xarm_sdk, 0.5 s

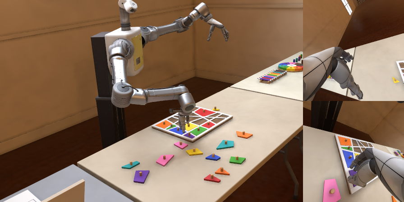R 463 -350 78, 0 0 -100, -26 97 0, 23, tips 15 31 134, 25 71 135, 7 70 136, -11 43 72. L 625 264 477, 0 0 -100, -100 0 0, 104, tips 9 10 133, 25 -112 135, 7 -113 135, -11 -113 131. Base. Camera 740 -1995 892, -25 90 -35, 97 24 -7
right.set_servo_cartesian([463.4, -349.8, 77.6, 179.9, 0.2, -164.8])
right.set_gripper_position(192)
right.move_thumb(15.3, 30.9, 133.9)
right.move_index(25.4, 70.7, 135.0)
right.move_middle(7.1, 70.4, 135.5)
right.move_ring(-10.7, 43.5, 71.6)
left.set_servo_cartesian([624.8, 264.0, 476.6, 179.9, 0.0, -90.0])
left.set_gripper_position(850)
left.move_thumb(8.8, 9.9, 133.1)
left.move_index(24.9, -112.5, 134.8)
left.move_middle(6.5, -112.6, 135.3)
left.move_ring(-11.4, -113.2, 131.3)
base.move(0.0, 0.0, 0.0)

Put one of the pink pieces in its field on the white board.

right.set_servo_cartesian([458.1, -412.4, 56.4, 179.9, -0.1, -170.1])
right.set_gripper_position(194)
right.move_thumb(15.2, 30.9, 133.9)
right.move_index(25.4, 70.9, 135.0)
right.move_middle(7.1, 71.1, 135.0)
right.move_ring(-10.7, 43.5, 71.8)
left.set_servo_cartesian([624.7, 263.6, 476.7, 179.9, -0.1, -90.0])
